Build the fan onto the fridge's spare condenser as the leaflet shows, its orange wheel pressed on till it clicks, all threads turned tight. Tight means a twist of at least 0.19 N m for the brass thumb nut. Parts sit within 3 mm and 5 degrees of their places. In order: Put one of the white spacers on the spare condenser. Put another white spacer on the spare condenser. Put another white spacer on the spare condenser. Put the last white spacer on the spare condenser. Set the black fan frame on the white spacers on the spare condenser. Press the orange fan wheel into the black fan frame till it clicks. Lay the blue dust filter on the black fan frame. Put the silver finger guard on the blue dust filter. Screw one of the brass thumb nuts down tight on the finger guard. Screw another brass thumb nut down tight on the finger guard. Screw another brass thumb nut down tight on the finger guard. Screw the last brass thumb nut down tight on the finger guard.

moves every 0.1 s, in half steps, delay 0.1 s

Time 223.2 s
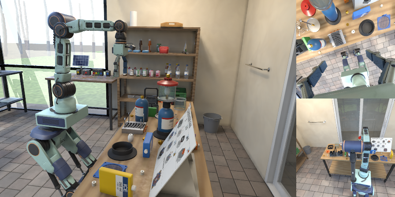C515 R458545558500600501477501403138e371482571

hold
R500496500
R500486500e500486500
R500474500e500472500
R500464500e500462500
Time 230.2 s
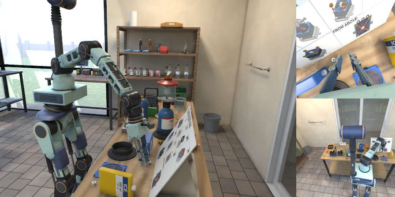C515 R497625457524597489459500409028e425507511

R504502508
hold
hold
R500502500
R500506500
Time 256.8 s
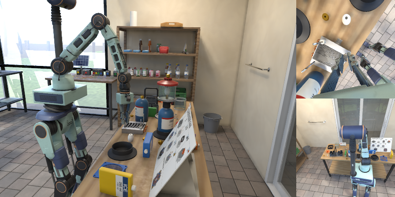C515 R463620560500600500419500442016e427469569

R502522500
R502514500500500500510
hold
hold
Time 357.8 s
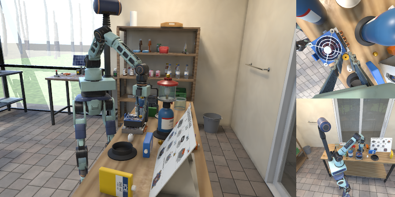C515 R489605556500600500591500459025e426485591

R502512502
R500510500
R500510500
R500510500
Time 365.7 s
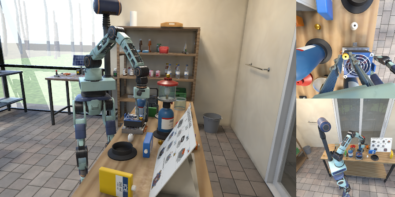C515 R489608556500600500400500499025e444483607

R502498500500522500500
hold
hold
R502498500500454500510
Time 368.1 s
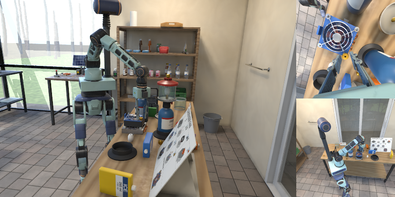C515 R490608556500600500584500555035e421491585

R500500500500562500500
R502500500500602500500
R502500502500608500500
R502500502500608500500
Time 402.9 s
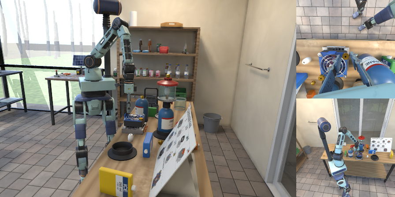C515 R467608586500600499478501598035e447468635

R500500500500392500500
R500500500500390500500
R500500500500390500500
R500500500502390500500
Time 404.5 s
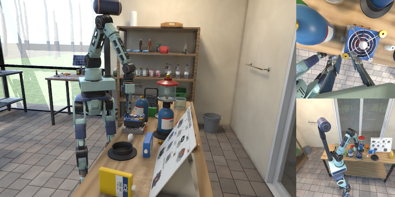C515 R467608586500600500542500409035e423466609

R500500500500392500500
R500500500500390500500
R500500500500392500500e478510476
R500500500500388500500
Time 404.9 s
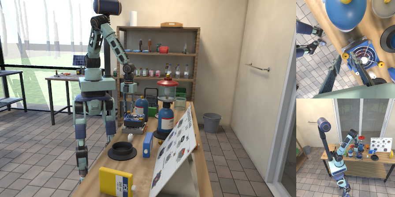C515 R467608586500600500595500468035e417467603

R500500500500392500500
R498502500500390502500
R500502500500406500478
R500500500500484500500
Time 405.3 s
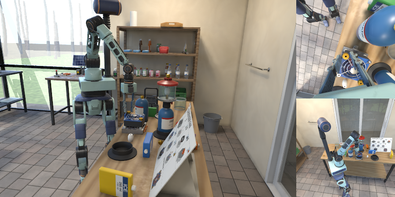C515 R467608586500600500587501550035e411470598

R500500500500566500500
R500500498500604500500
R500500498500614500500
R498498500500610500500
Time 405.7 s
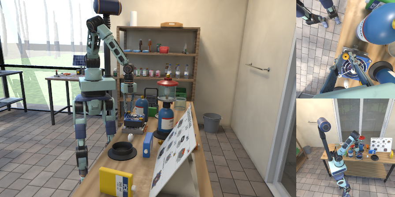C515 R467608586500600500597500525025e413470599

R498498500500610500500
R498498500500612500500
R498498500498610500500
R498498500498610500500
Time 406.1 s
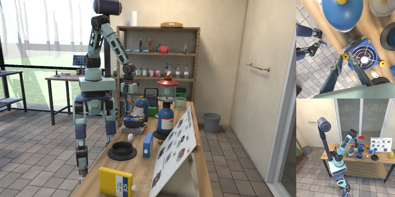C515 R467608586500600501584500445024e419467605

R498498500500612500500
R498498500500612500500
R498498500498608502500
R498498500500612502500
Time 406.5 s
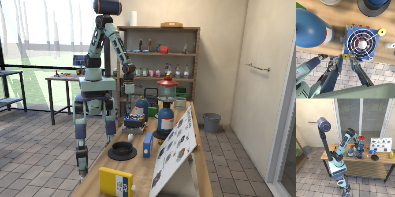C515 R467608586501600501516501401024e425465611

R498498500500612500500
R498498500498608500500
R498498500500608500500
R498498502500610500500
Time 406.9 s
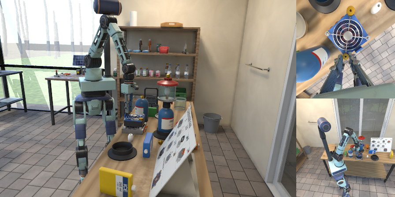C515 R467608586501600500437501422024e431464617

R498498502500610500500
R498498502500612500500
R498498502500608500500
R498498502500610500500
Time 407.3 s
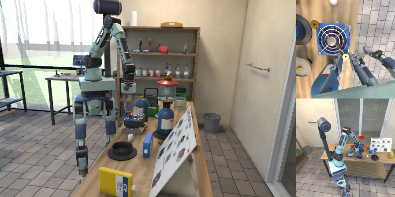C515 R467608586501600500400501495024e436465623

R498498502500610500500
R498498502500610500500
R498498502500608500500
R500498502500610500500
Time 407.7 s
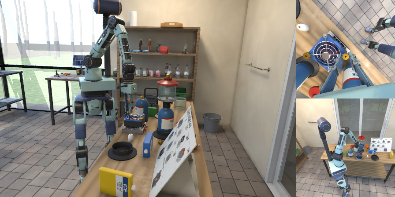C515 R467608586501600500429500570024e442466629

R500498502500610500500
R500498502500610502500e534516540
R500498502500608502500
R500498502500610500500
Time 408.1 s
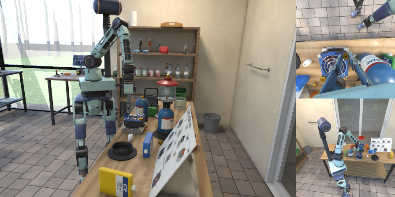C515 R467608586500600500505500600025e448469636

R500498500500604500500
R500498500500564500500
R500498500500524500500
hold
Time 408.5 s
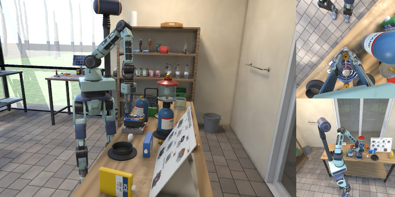C515 R467608586500600500567500574024e454472642

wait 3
R500496500
hold
hold
R498496500500452500510
R498496500500406500500
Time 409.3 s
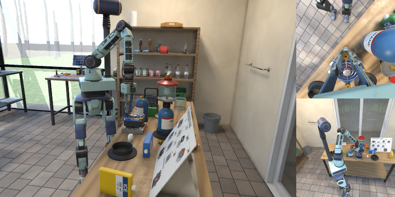C515 R467608586500600500568500573024e454472642

R500498500500390500500
R500500502500390500500
R500500500500390500500
R500500500500390500500
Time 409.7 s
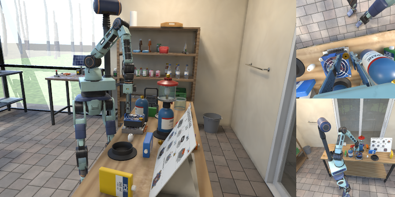C515 R467608586500600500499500600035e448468636

R500500500500390500500
R500500500500390500500
R500500500500390500500
R500500500500392500500
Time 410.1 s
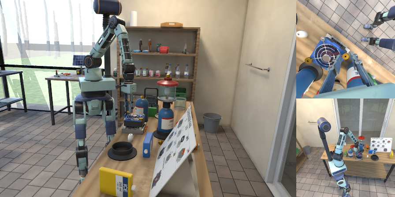C515 R467608586500600500424501566035e441466629

R500500500500392502500
R500500500500390502500
R500500500502392500500
R500500500502390500500
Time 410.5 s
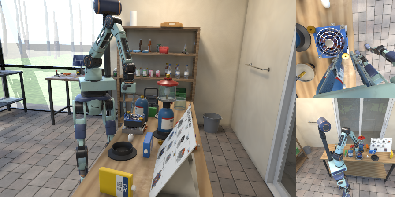C515 R467608586500600499401500489035e436465623

R500500500500388500500
R500500500500390500500
R500500500500392500500
R500500500500390500500
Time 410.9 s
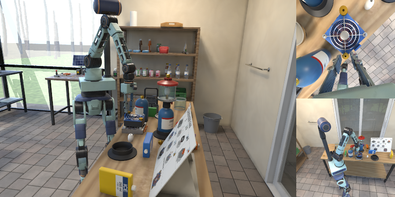C515 R467608586500600500441500419035e430464617

R500500500502392502500
R500500500502390502500
R500500500500390500500e478504478
R498500500500390500500
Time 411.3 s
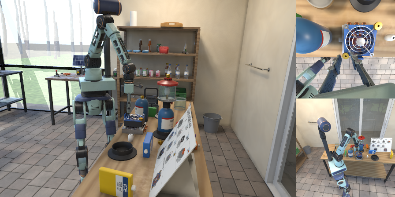C515 R467608586499600500521501402035e425465611

R500500500500390500500
R500502500500390500500
R500502500500390500500
R500500500502388500500
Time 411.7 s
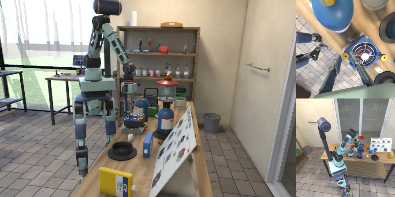C515 R467608586500600500586500449035e419467606

R500500500502390500500
R500500500500390500500
R500500500500390500500
R500500500500404500478
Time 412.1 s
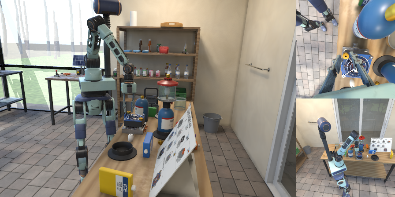C515 R467608586500600500595500530035e413470599

R500500500500482500500
R500500500500566500500
R500500500500604500500
R500500498500612500500
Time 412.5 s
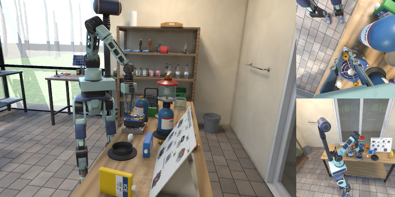C515 R467608586500600500589500545025e411471597

R498500498500612500500
R498500498498610500500
R498500498498610500500
R498500500498608500500
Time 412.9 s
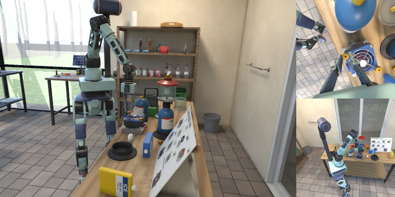C515 R467608586500600501593500463024e417468604

R498500500500610500500
R498500500500610500500
R498500500500612500500
R498500500500612502500
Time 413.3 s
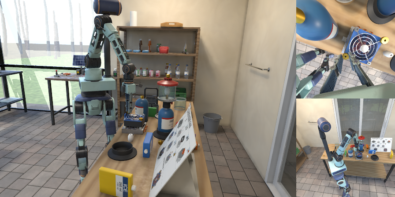C515 R468608586500600501536500407024e423466610

R498500500500608502500
R496500500500612502500
R496500502500610500500
R498498502500612500500
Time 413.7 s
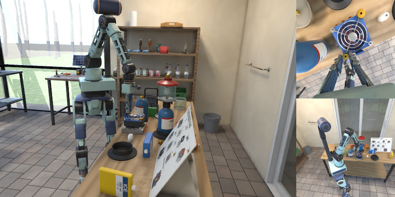C515 R468608586501600500455501411024e429465615

R498498502500608502500
R498498502500610502500e534502534
R498498502500610500500
R498498502500612500500
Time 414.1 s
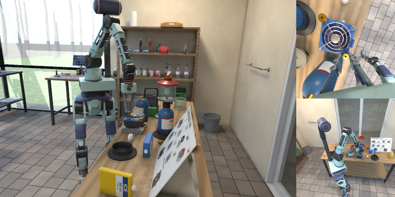C515 R467608585501600500404501473024e435465622

R498498502500610500500
R498498502500610500500
R498498502500612500500
R500498502500610500500
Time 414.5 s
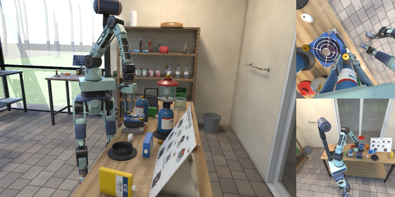C515 R467608585500600500416500554024e441466628

R500498502500608500500
R500498502500608500500
R500498502500610500500
R500498502500610500500
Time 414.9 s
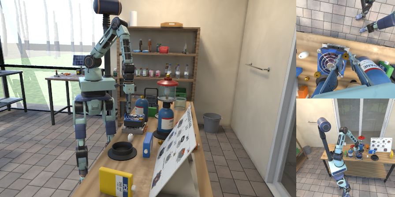C515 R467608586500600500484500599024e447468634

R500498502500610500500
R500498500500604500500
R500498500500564500500
R500498500500522500500
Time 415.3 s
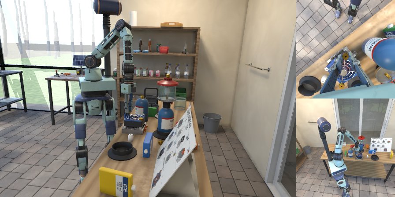C515 R467608586500600500561500580024e453471641

hold
hold
R500498500500454500511
R500498500500406500500
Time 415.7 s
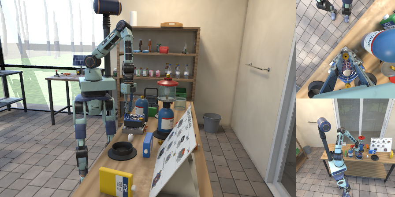C515 R467608586500600500568500573024e454472642

R500500500500390500500
R498500500500390500500
R500500500500390500500
R500500500500388500500
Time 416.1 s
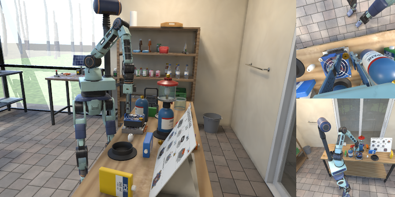C515 R467608586500600500499500600035e448468636

R500500500500390500500
R500500500500390500500
R500500500500388502500
R500500500500390500500
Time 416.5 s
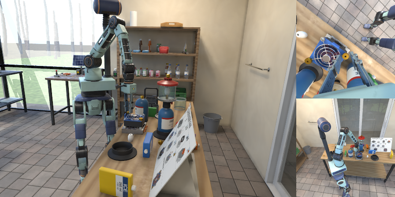C515 R467608586500600500425500566035e442466629

R500500500502390500500
R498500500502392500500
R500500500500392500500
R500500500500390500500
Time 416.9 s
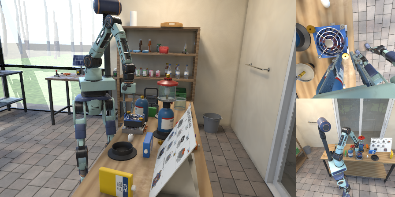C515 R467608586500600500401500489035e436465623

R500500500500390500500
R500500500500390500500e480500478
R500500500500390500500
R500500500500390502500
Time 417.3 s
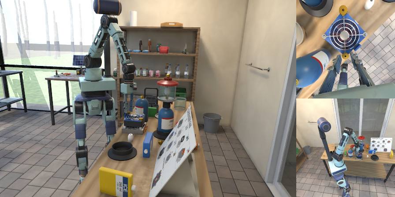C515 R467608586500600500441500419035e431464617

R500500498500392502500
R500500500500388500500
R500500500502392500500
R498500500502390500500
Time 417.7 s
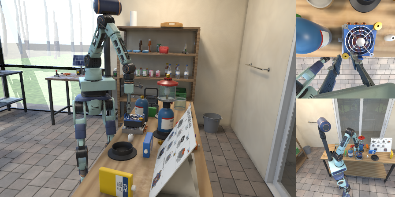C515 R467608586500600500521500402035e425465612

R500500500500390500500
R500500500500390500500
R500500500500390500500
R500502500500390500500
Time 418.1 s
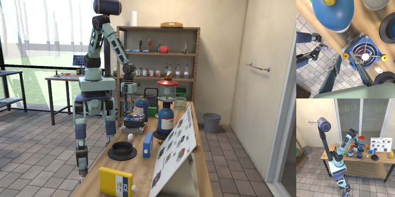C515 R467608586500600500587500450035e419467605

R500502502500390500500
R500500500500390500500
R500500500500390502500
R500500500500404500478
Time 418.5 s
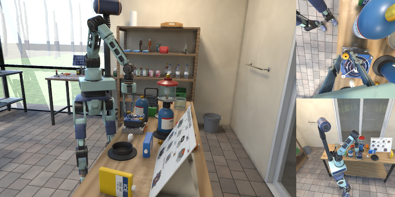C515 R467608586500600500595500530035e413470599

R500500500500484500500
R500500500500566500500
R500500500500604500500
R500500498500614500500
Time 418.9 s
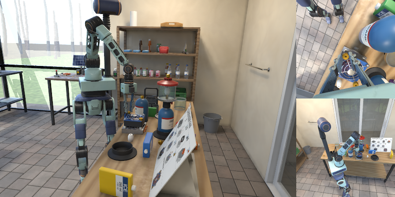C515 R467608586500600500589500546025e412471597

R498500498500612500500
R498500498500610500500
R498500498498612500500
R498500498498612500500
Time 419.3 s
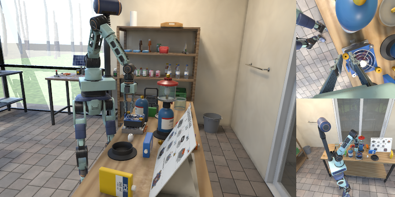C515 R467608586500600501593500464025e417468603

R498500500498610500500
R498500500498610500500
R496500500500612500500
R496500500500610500500
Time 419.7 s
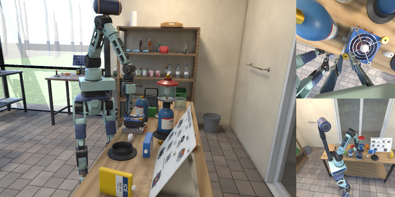C515 R468608586500600501535501406024e424466609

R496500500498610502500
R496500500500610502500
R496500502500610502500
R498500502500612502500
